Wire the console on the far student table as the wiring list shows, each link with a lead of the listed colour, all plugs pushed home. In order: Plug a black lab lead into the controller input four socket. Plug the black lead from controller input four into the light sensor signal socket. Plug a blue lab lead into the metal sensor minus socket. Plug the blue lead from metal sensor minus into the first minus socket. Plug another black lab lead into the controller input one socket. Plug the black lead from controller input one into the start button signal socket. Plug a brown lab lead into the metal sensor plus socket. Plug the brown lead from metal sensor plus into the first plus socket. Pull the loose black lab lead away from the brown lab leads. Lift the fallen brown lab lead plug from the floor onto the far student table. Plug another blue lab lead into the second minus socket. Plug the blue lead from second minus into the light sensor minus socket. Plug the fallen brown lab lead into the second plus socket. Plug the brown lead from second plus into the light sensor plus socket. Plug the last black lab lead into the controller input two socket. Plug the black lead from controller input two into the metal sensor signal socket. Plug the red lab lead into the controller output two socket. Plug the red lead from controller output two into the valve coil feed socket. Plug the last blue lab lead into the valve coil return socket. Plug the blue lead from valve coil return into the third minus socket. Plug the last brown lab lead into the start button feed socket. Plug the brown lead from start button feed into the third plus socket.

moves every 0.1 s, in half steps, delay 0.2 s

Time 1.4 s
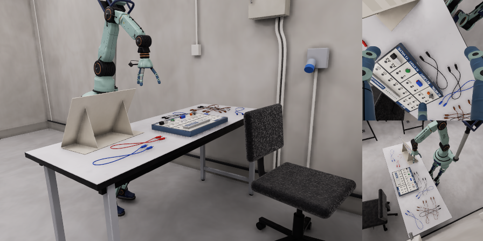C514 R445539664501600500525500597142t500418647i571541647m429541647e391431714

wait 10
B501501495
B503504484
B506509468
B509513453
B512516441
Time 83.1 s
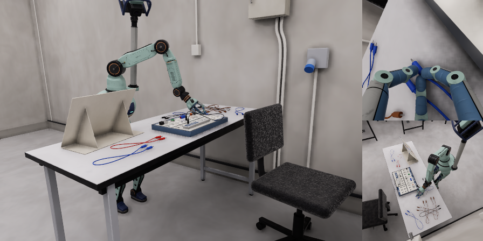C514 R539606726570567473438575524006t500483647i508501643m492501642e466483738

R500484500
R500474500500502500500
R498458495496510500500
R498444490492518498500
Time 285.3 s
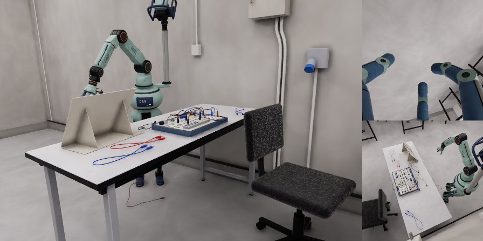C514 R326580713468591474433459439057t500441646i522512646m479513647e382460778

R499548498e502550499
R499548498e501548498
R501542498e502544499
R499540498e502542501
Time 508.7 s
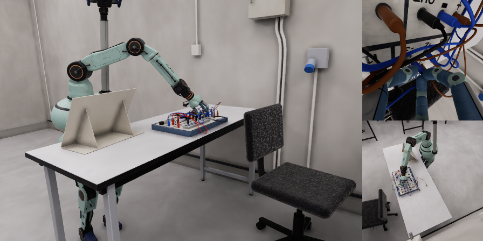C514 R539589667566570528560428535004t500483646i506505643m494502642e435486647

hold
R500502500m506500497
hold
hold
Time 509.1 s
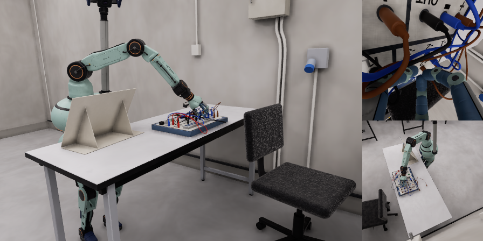C514 R539591667566570528560428535004t500483646i506505643m495501642e435487647

hold
R495504497
R489508495500502500500
R491510495
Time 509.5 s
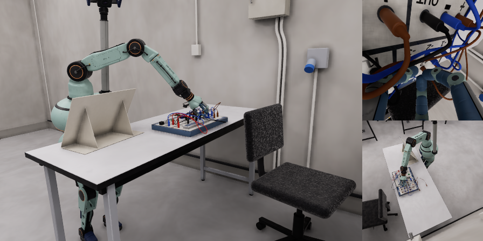C514 R539591667566570527560428535004t500483646i506505643m495501641e435487647

R496512498
R498514499
R498516499
R498518499
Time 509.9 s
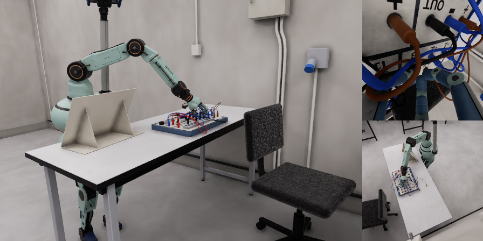C514 R538592666567569527561428535002t500486645i506505643m495501641e435487646

R498518499
R498522499
R500524500
hold
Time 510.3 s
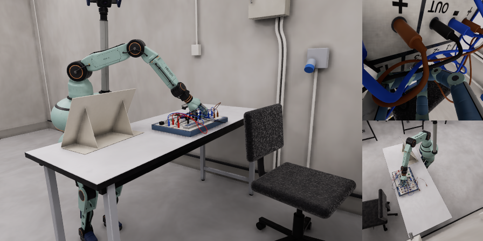C514 R537594666567569527560428535000t500491643i506505643m495502642e436488646

hold
hold
R502512501t500487506i509503503m490505505
R502504501t500485507
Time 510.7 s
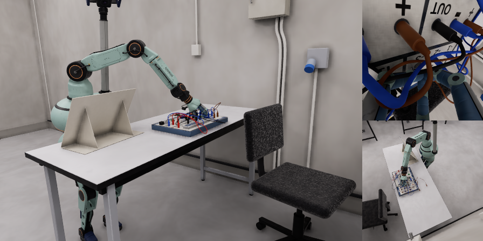C514 R537594666567569527560428535000t500493641i506506643m495504642e436488646

R502498501t500483507i508502503
R500492500t500482508
R500490500t500482507
R500486500t500484506
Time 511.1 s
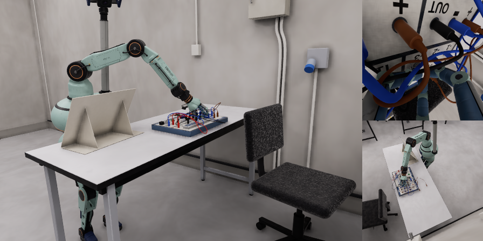C514 R537594666567569527561428535009t500491643i512508645m488507646e436487646

R498478499
R495468497
R491454495t500499500
R488446494t500503499
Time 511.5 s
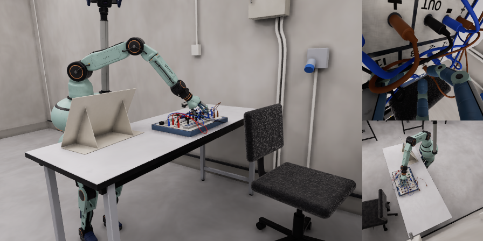C514 R537590666567570527561429535025t500473650i514508646m485509647e434484646

R488442494t500506498
R491448495t500509497
R495468497t500508497
Rt500506498
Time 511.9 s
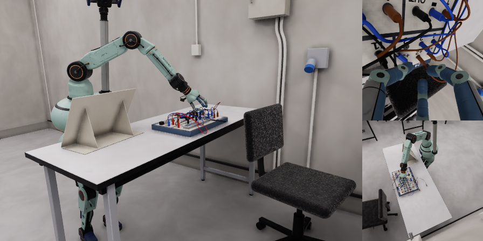C514 R535578665567569527561428535024t500474650i514508646m485509647e430475645

hold
hold
R484474469510496503500
R467452436519492507500
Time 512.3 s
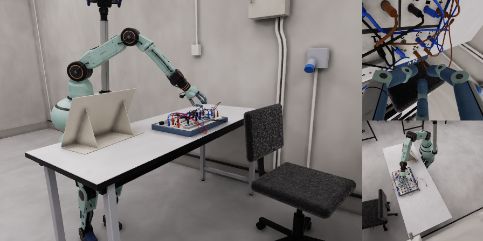C514 R534574664567570527561428535019t500482647i514508646m485509647e429472645

R452462408522492514500
R445486396521494520500
R443498391518496527500
R440502389514496530500
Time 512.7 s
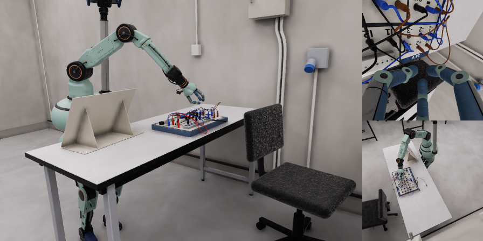C514 R529568656563569535562428531018t500483647i515508646m485509647e424467636

R442504390510496534500
R443502391504496536500
R442502388498498539500
R442502390492500543500
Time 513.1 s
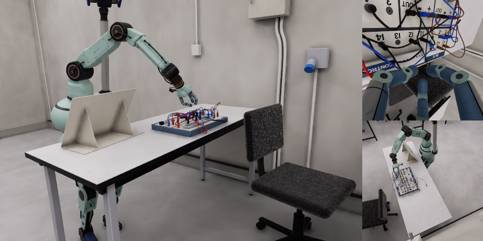C514 R514568630546576546576440524018t500483647i515508646m485509647e421467622

R443502391486504545500
R443502391480508548500
R443502391474510552500
R446502394469514552500
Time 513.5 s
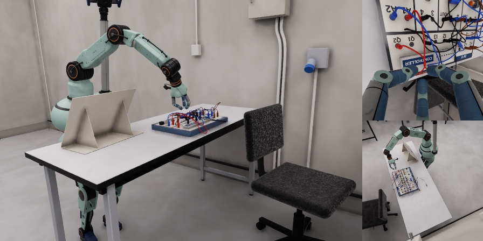C514 R501568606521588542590466526018t500483647i515508646m485509647e419472613

R448502400464518549500
R450504405460520547500
R453504411460522544500
R459504421460524538500
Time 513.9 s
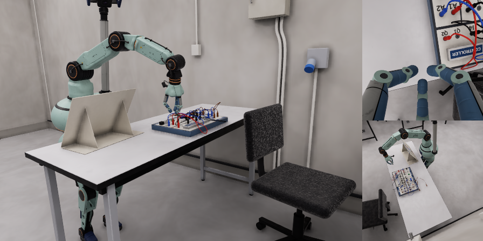C514 R488569583490597522598506518018t500483647i515508647m485509647e422481609

R475502452473516522500
hold
R498498499496500503500
hold
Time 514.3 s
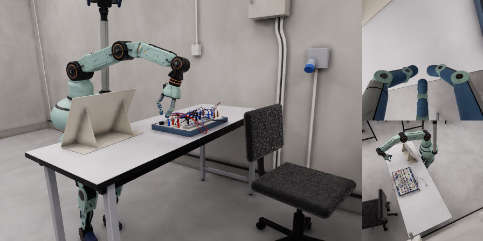C514 R479570567467594502594533498018t500483647i515508647m485509647e425492607

hold
hold
B500501500
B500504500
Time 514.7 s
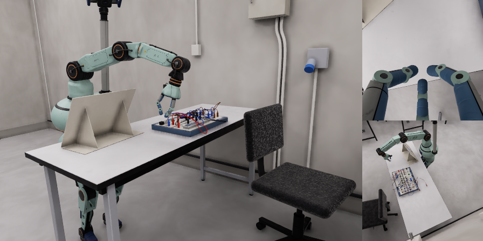C514 R479569567466594501594534497018t500483647i515508647m485509647e426493607

B499508500
B499511500
B499513500
B499516501
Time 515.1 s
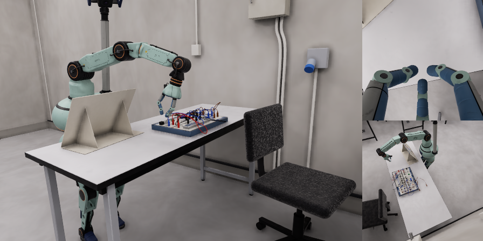C514 R480570568466594501594534497018t500483647i515508647m485509647e427493608

B498519501
B498521500
B498523500
B498526500
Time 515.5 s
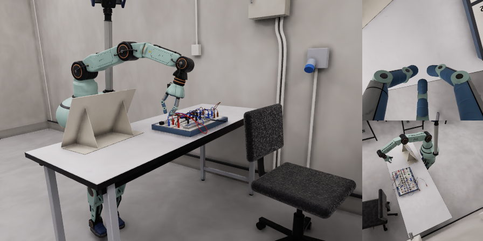C514 R484570575466594501594534497018t500483647i515508647m485509647e431493614

B498529501
B498531501
B497532501
B497534500
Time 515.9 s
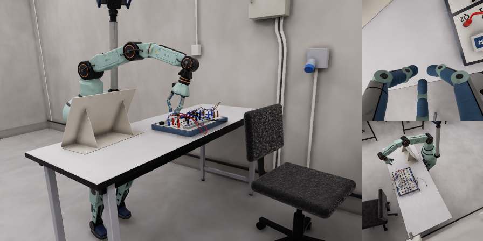C514 R491569584466594501594534498018t500483647i515508647m485509647e437493623

B497535500
B497537501
B497537501
B497538501
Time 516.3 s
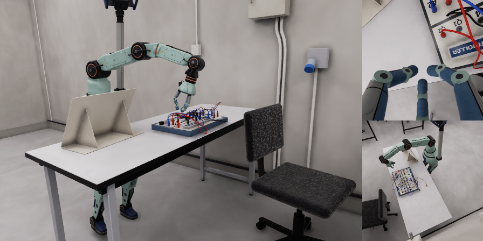C514 R500569597466594501594534498018t500483647i515508647m485509647e445493636

B497539500
B497540500
B497540501
B497539501
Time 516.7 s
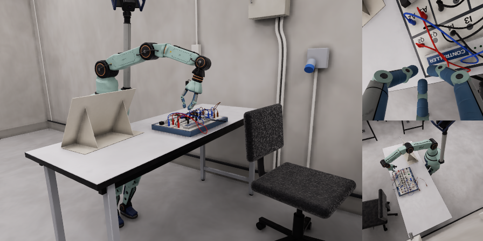C514 R509569611466594501594534498018t500483647i515508647m485509647e455493649

B496539501
B496539501
B497538501
B497537500
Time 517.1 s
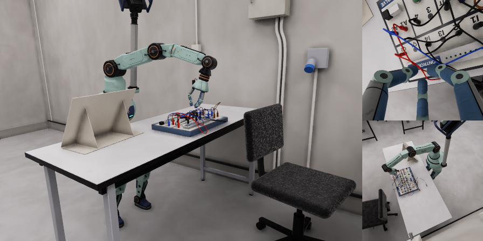C514 R520570626466594501594534498018t500483647i515508647m485509647e465493664

B497535500
B497534501
B498532501
B498531500
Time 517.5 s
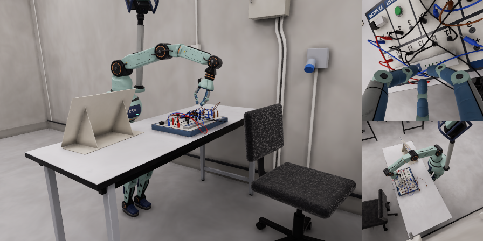C514 R529570639466594500594534498018t500483647i515508647m485509647e474493677

B498529500
B498527501
B498525501
B498522500
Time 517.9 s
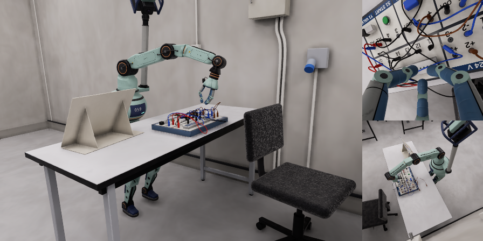C514 R537570650466594500594534498018t500483647i515508647m485509647e482493689

B498519500
B498516500
B499514500
B499511500
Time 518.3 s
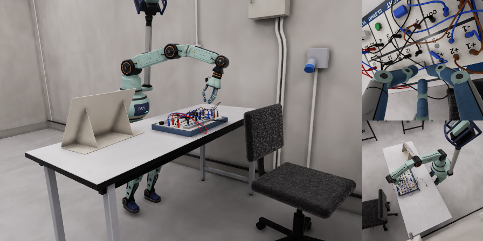C514 R542570658466594500594534498018t500483647i515508647m485509647e488493697

B499508501
B500505501
hold
hold
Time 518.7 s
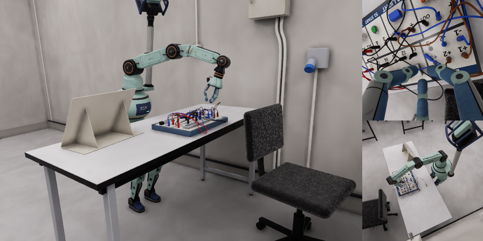C514 R544570662466594500594534499018t500483647i515508647m485509647e491493701

hold
hold
hold
hold
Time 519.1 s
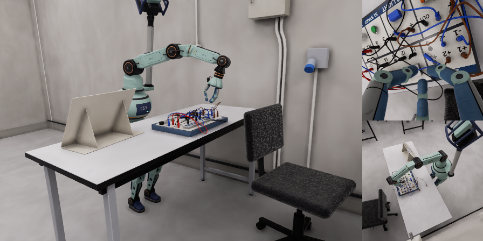C514 R544569662466594500594534499018t500483647i515508647m485509647e491493702

R468500470497490510500
R436500437496482520500
R422500425497480523500
R424502426499478524500
R428502431499480524500
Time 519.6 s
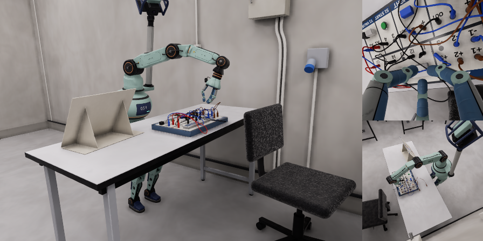C514 R540570658461592497592539503018t500483647i515508647m485509647e490493699

R437502440498484521500
R460500463498490512500
R488500489499496506500
hold
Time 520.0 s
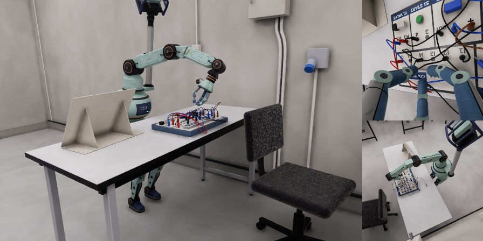C514 R522570640446583489582555516018t500483647i515508647m485509647e486493694

hold
hold
B501503500
B502509500
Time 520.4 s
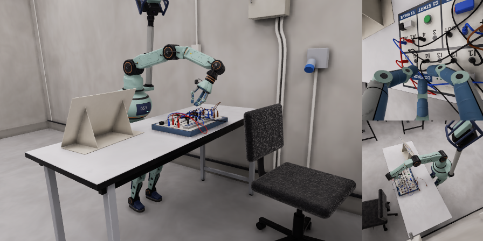C514 R520570639444582488580557517018t500483647i515508647m485509647e486494693

R502500501 B503516500
B504523500
B505528500
B506531500
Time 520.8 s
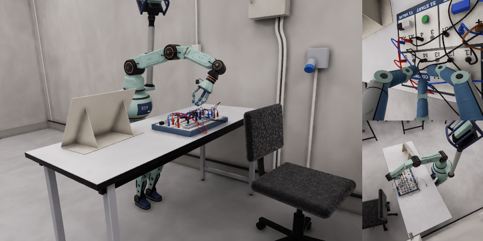C514 R523570641444582488580557517018t500483647i515508647m485509647e489494696

B507533500
B507534500
B507534500
B506532500
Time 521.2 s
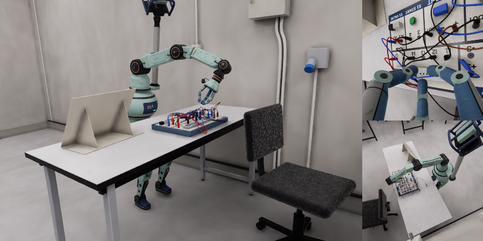C514 R531570649444582488580558517018t500483647i515508647m485509647e499494704

B506529501
B505524501
B504518500
B502513499
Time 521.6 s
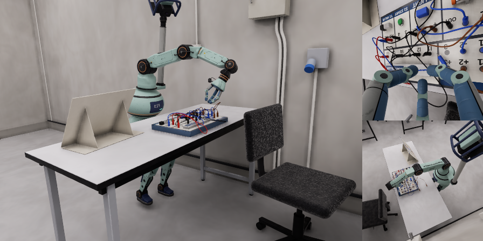C514 R543570658444582488580558517018t500483647i515508647m485509647e511494714

hold
R498500499
hold
hold
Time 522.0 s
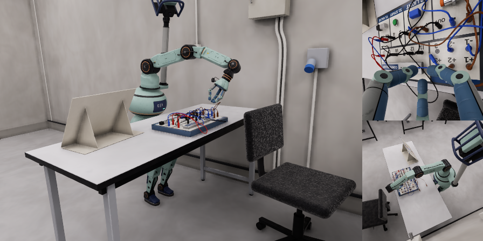C514 R549570663444582488580558517018t500483647i515508647m485509647e515494717

hold
R501534503
R499566502
R498570499
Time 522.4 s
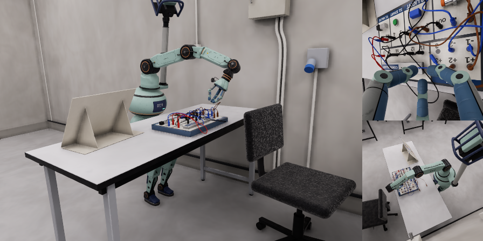C514 R548570663444582488580558517018t500483647i515508647m485509647e515494717

R500554500
R499532502
hold
hold
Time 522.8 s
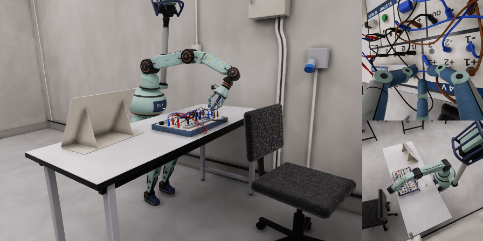C514 R548583663443582488580558517018t500483647i515508647m485509647e516502716

hold
hold
R487520491
R476538485501498498500
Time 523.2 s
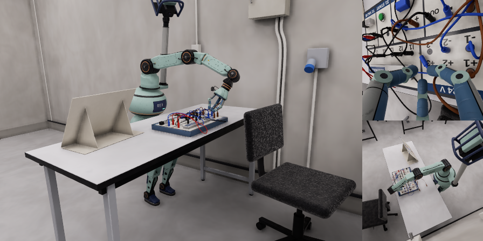C514 R548584663444582488580558517018t500483647i515508647m485509647e516503716

R477542488
R488534493
R494526499
R500518500
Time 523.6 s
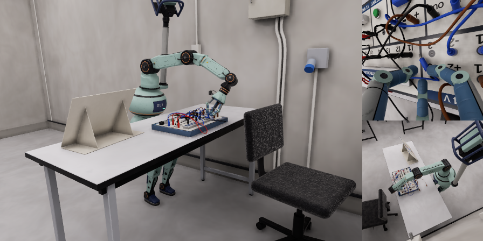C514 R544591661444582488580557518018t500483647i515508647m485509647e515503715

R500510500
R500504500
hold
hold
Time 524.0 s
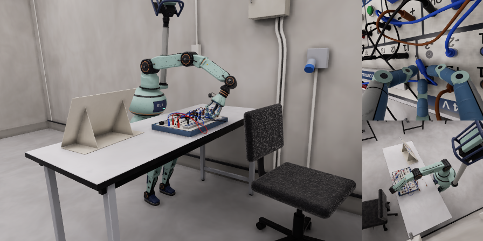C514 R544595661444582488580557518018t500483647i515508647m485509647e515506714

Ri484491492m515491493
Ri483490490m517490490
Ri483490489m517490489
Ri484492488m517492488
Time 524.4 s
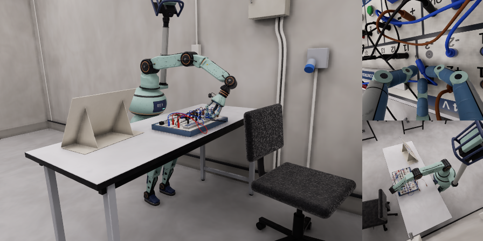C514 R544595661444582488580557518009t500483647i509505644m491505644e515506714

Ri483495488m518495488
Rm518497489
hold
hold
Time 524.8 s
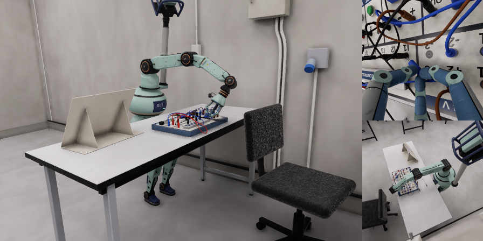C514 R544595661444582488580557518006t500482647i507499642m493499642e515506714

hold
R500496500
R500490500
R500482500
R500472500
R499444502498502499500
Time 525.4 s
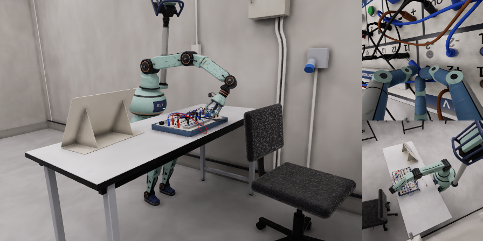C514 R544594661444582488580557518006t500482647i507499642m493499642e515505714

R495424504496506500500
R495438504483522498500
R498470504468540497500
R499484502462548496500
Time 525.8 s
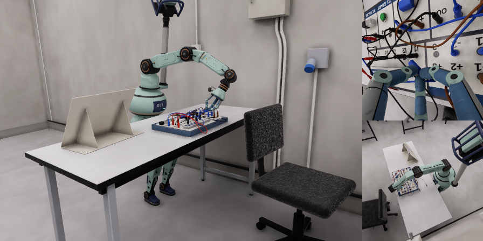C514 R544583661445582487581557516006t500482647i507499642m493499642e514496715

R499484502460550495500
R499484502458548494500
R499484502459548492500
R499484502459548492500
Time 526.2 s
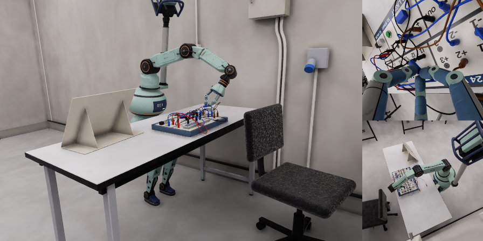C514 R543577662443580485581553474006t500482647i507499642m493499642e514492717

R499484502459548492500
R498484504459548492500
R498484504459548492500
R498486504458546489500
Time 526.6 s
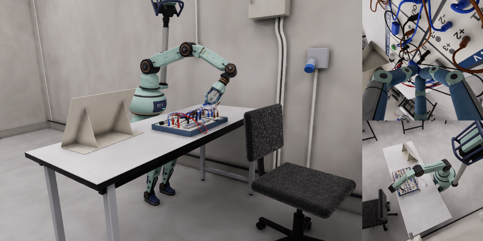C514 R543574662441578481566533433006t500482647i507499642m493499642e514490718

R498486504458546489500
R495486504457546491500
R495486506457546491500
R494486508458544489500
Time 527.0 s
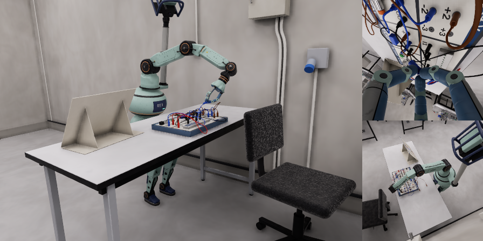C514 R542571663439577479542508410006t500482647i507499642m493499642e514487720

R494488508456544488500
R493494510455544490500
R490500511455544492500
R490506511455544492500
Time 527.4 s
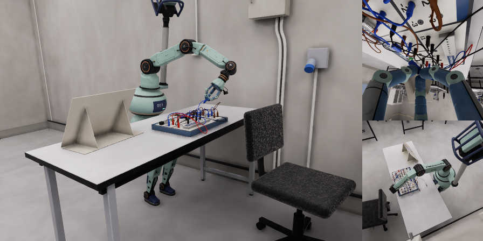C514 R541568664437574476509476403006t500482647i507499642m493499642e514485721

R493510510455544490500
R496514507455542487500
R497516505454542489500
R495516504454540489500
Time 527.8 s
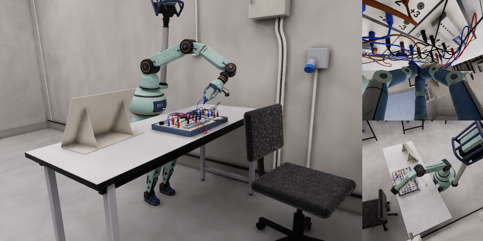C514 R539568666433569473472442423006t500482647i507499642m493499642e515485723

R498520504455538487500
R499536502464530490500
R499556502476520494500
R499562502488508496500
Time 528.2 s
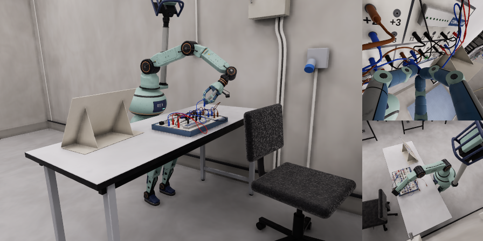C514 R538572667430565471447425459006t500482647i507499642m493499642e517488723

R500554500
R500532500
R500510500500500500500
hold
